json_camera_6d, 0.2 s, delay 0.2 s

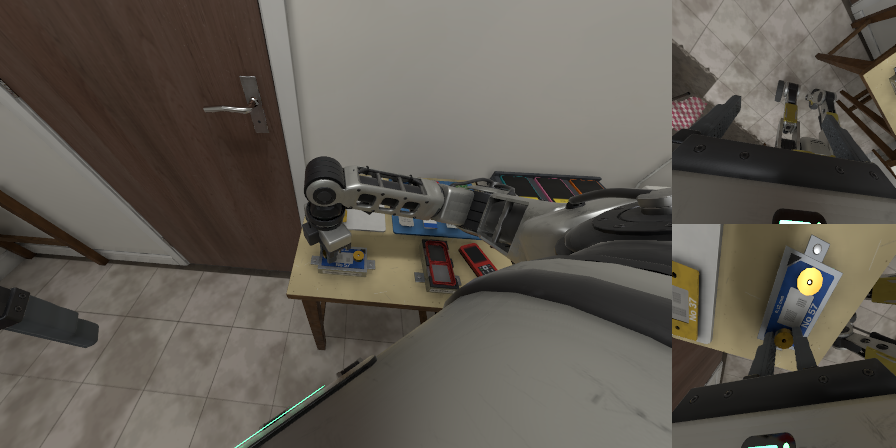R -18 65 514, 0 63 78, 48 68 -55, 24. L -294 127 194, 0 63 78, 87 -39 31, 110. Base. Head -30 51. Camera 483, 0 -63 -78
{"right": {"position": [-0.018, 0.065, 0.514], "rotation": [0.875, -0.378, 0.304, 0.485, 0.678, -0.553], "gripper": 0.024}, "left": {"position": [-0.294, 0.127, 0.194], "rotation": [-0.499, -0.673, 0.546, 0.866, -0.388, 0.314], "gripper": 0.110}, "base": [0.000, 0.000, 0.000], "head": [-0.523, 0.890]}

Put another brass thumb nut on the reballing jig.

{"right": {"position": [-0.018, 0.066, 0.515], "rotation": [0.689, -0.564, 0.455, 0.725, 0.534, -0.436], "gripper": 0.034}, "left": {"position": [-0.294, 0.127, 0.194], "rotation": [-0.499, -0.673, 0.545, 0.866, -0.388, 0.314], "gripper": 0.110}, "base": [0.000, 0.000, 0.000], "head": [-0.522, 0.890]}
